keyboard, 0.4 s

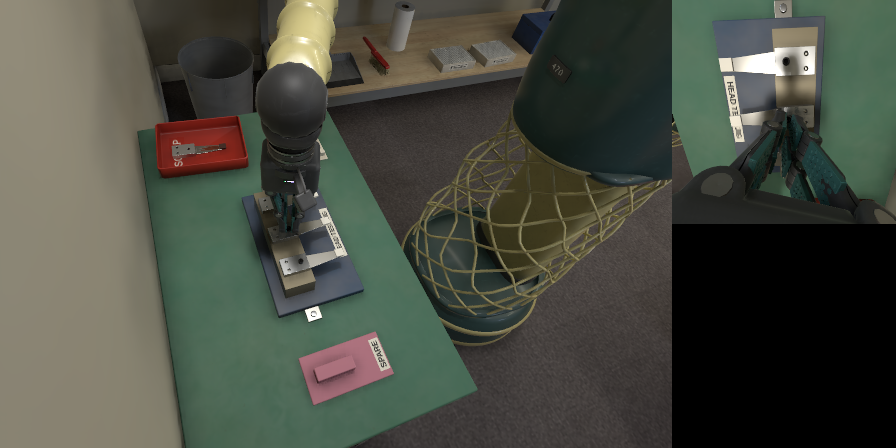R -21 531 387, -1 100 0, -100 -1 -3, 7. Camera 605, 9 81 57, 99 -11 0

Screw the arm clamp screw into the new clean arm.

> d11 s4 e43
